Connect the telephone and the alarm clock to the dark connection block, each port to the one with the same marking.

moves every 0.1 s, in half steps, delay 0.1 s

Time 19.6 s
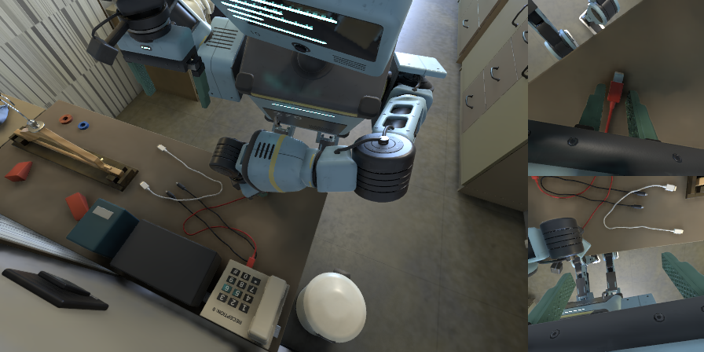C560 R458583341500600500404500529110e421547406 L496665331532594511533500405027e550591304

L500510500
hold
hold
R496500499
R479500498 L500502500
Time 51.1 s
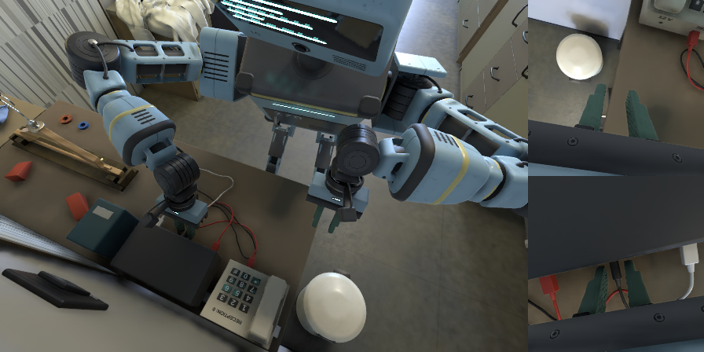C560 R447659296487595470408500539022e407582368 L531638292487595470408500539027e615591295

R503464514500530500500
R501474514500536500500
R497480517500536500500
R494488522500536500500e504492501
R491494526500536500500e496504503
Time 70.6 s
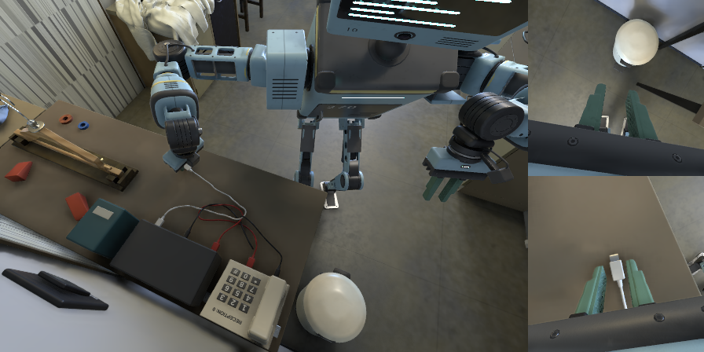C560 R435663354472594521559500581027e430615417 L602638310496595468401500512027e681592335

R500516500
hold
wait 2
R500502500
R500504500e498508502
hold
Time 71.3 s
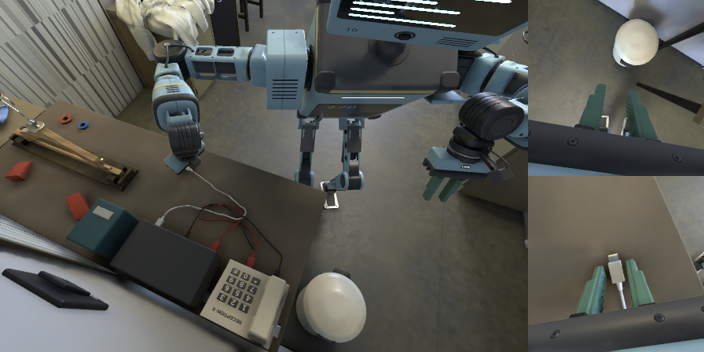C560 R435666354472594521559500581027e430615417 L602638310496595468401500512027e681592335

R500502500500500498500
hold
R500502500500500500473
hold
hold
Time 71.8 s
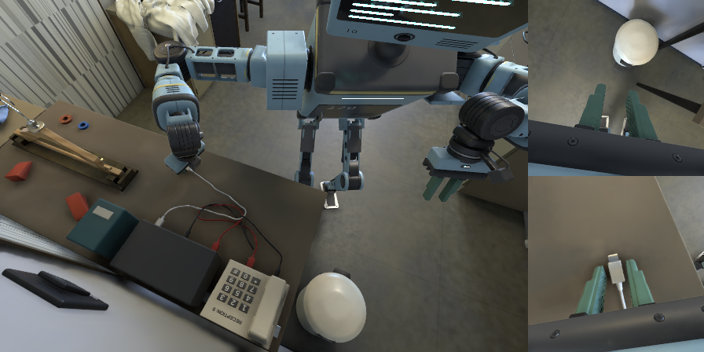C560 R435667354472594520559500581027e430616417 L602638310496595468401500512027e681592335

hold
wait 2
R500494500500498500500
R498476498500494500500
R495464495500484500500
R492464491500472500500
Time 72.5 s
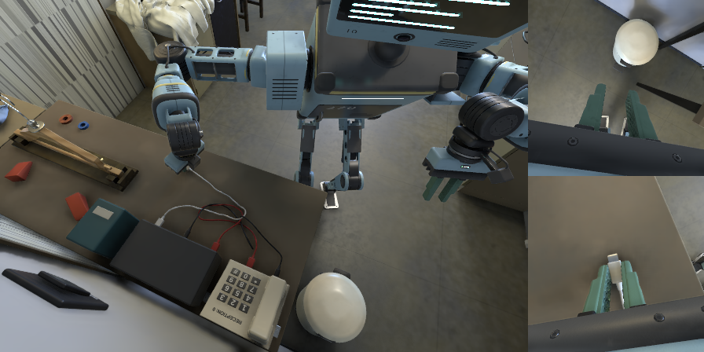C560 R435664353472594519558500582015e430616417 L602638310496595468401500512027e681592335

R490468488500466500500
R487472484500464500500
R484476483500464500500
R484482481500464500500
R482486479500464500500
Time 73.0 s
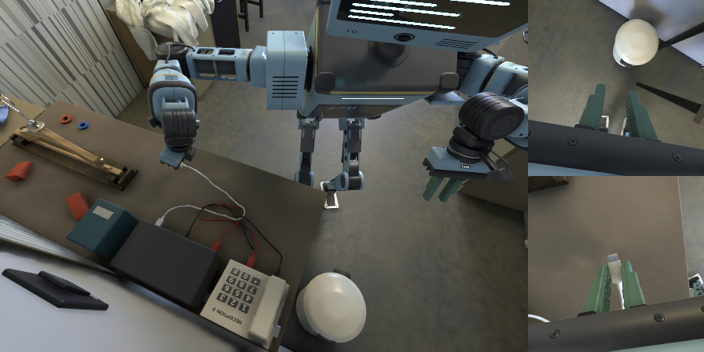C560 R432656350467594510530500595015e430616418 L602638310496595468401500512027e681592335

R480490479500464502500
R479494477500464502500
R479496475500464500500
R479498475500464500500
R479500475500464500500
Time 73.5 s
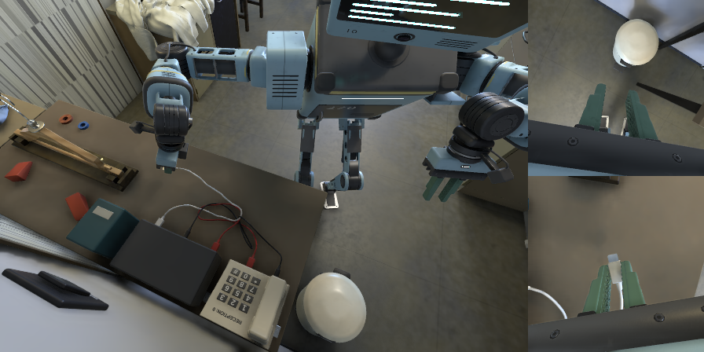C560 R426653344465594498496500600015e430616419 L602638310496595468401500512027e681592335

R479500474500464500500
R477500474500464500500
R477500474500462500500
R479500474500462500500
R479500474500464500500e502494500
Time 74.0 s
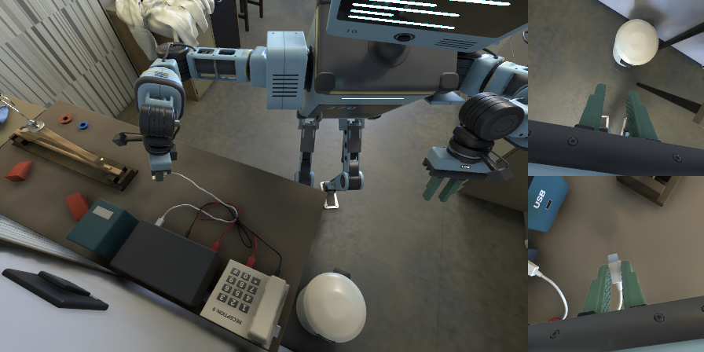C560 R420653336468594487462500592015e430617419 L602638310496595468401500512027e681592335

R479500474498464500500e500494500
R479502475498464500500e500498498
R481504477500464502500e499500496
R481506475500464502500e499498494
R481510477500464500500
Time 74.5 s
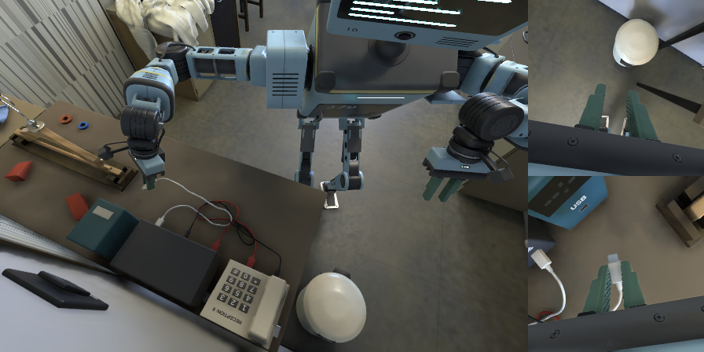C560 R415653329474594476433500574015e430616418 L602638310496595468401500512027e681592335

R483512477500462500500
R485514476500462500500
R488514480500466500500
R489514486500472500500
R492510489498480500500
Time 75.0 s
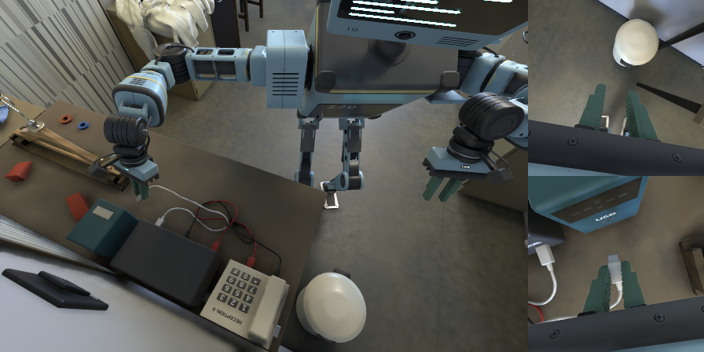C560 R411657323484594469412500547015e430616416 L602638310496595468401500512027e681592335

R497506494
hold
hold
hold
hold
R493502493502500500500
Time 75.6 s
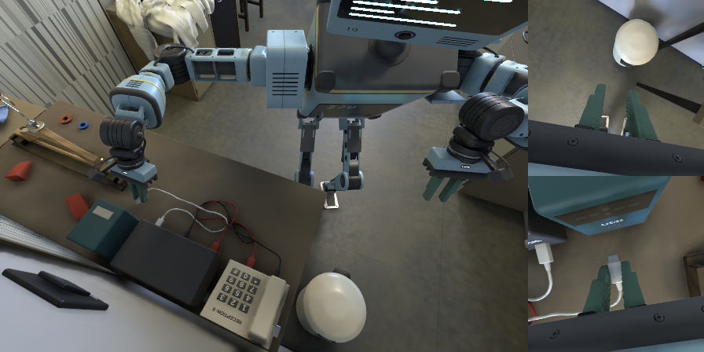C560 R410658321486593467408500539015e429616415 L602638310496595468401500512027e681592335

R485504487
R484506483
R484504483
R487502484
R489502484
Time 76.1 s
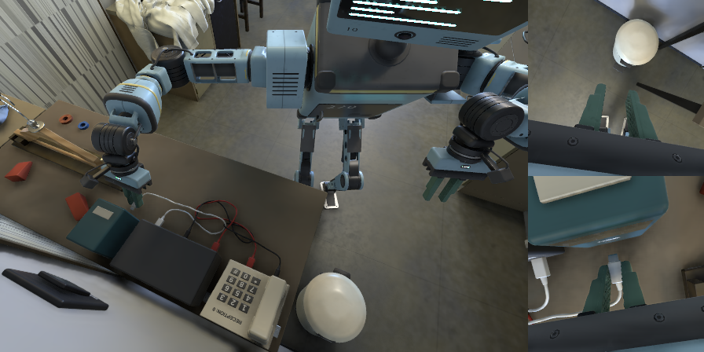C560 R406659318487594467408500539015e429615411 L602638310496595468401500512027e681592335

R491502485
R493500487
R493500487
R493500487
R493498485
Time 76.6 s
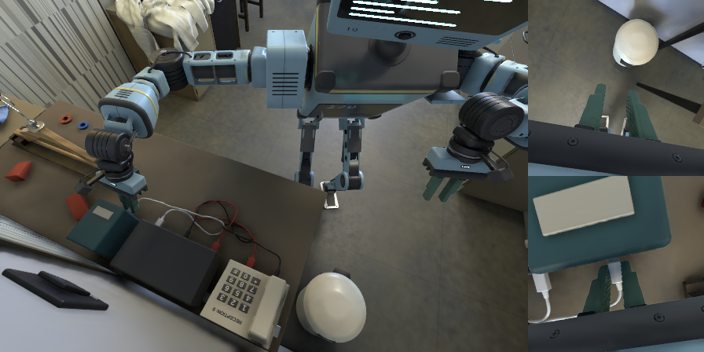C560 R404660314487594468408501539015e429615407 L602638310496595468401500512027e681592335

R490498481
R490498478
R487500472
R486500468
R483500465
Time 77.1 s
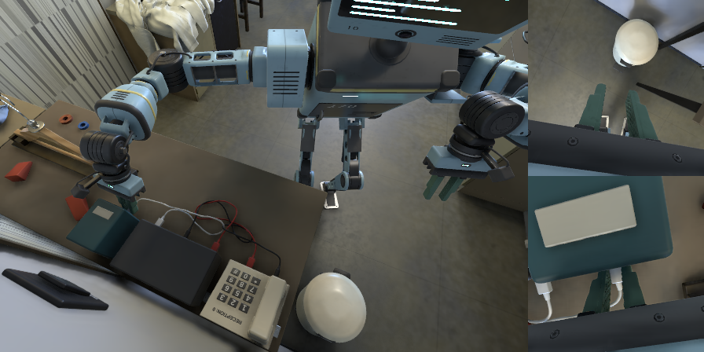C560 R404660313489595471408501539015e429614403 L602637310496594467401500512027e681591335

R483500466491500506500
hold
hold
R494500489494500503500
R498500502500500502500
R501500504
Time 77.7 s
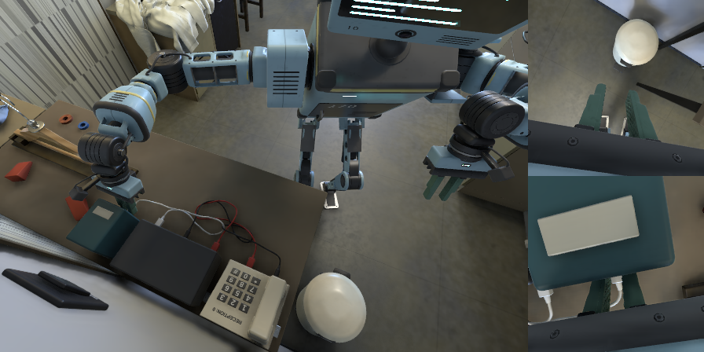C560 R403660312489595471408500538015e429614402 L602638310496594467401500512027e681592335

hold
hold
hold
R500500502502500500512
R501500504
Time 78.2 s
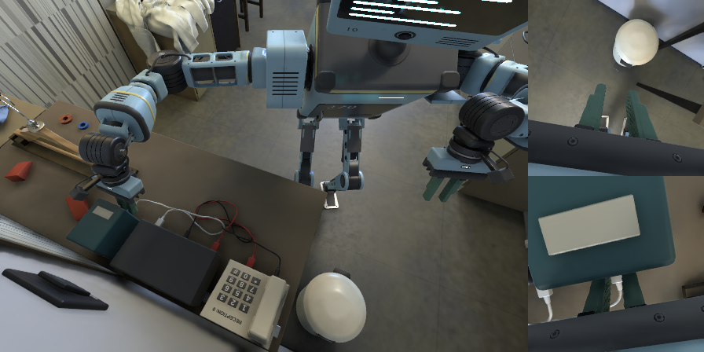C560 R403660312488595471408500538015e429614403 L602638309496595468401500512027e681592335

hold
hold
R502496500
R502476502
R504454509
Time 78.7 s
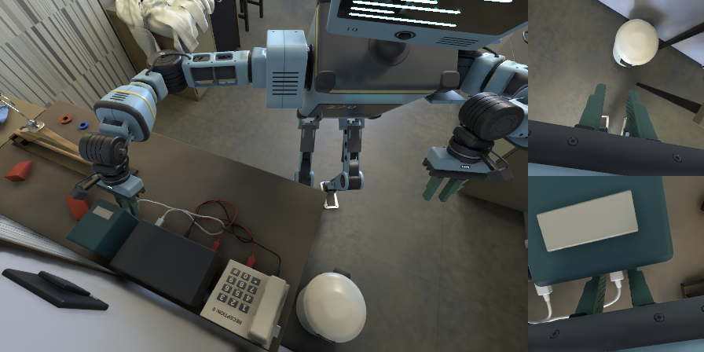C560 R404659313488595472408500538027e429614403 L602638310496595468401500512027e681592335

R511434524
R518424539
R522424551500500498500
R523432557
R519446547
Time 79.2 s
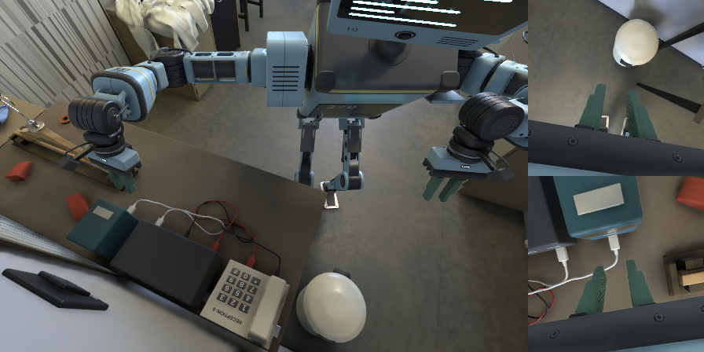C560 R408640323488595472408500538027e429614408 L602638310496595468401500512027e681592335

R515462534e502498520 Le498500500
R509482517
R503496506
R500500500500500500500
hold
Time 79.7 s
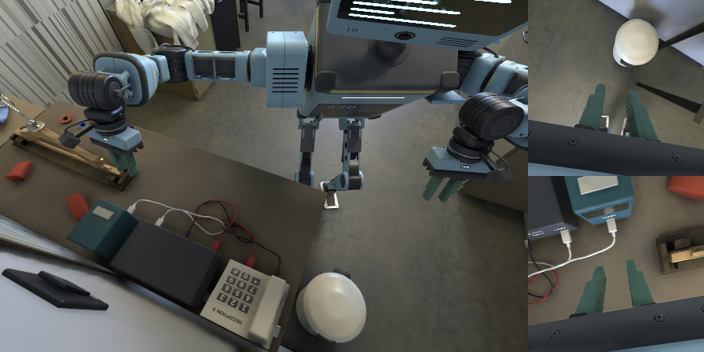C560 R410633329488595472408500538027e429615413 L602638310496595468401500512027e681592335

hold
hold
hold
hold
hold
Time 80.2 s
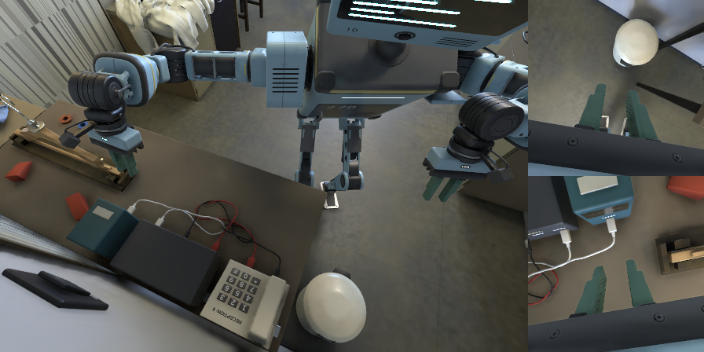C560 R410633329488595472408500538027e429615413 L602638310496595468401500512027e681592335

hold
hold
hold
hold
hold
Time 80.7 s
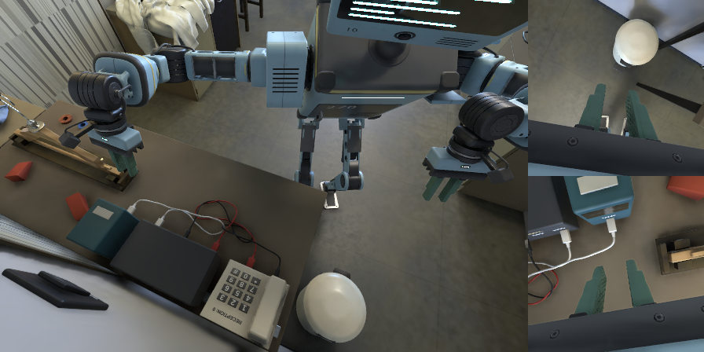C560 R410633329488595472408500538027e429615413 L602638310496595468401500512027e681592335

done
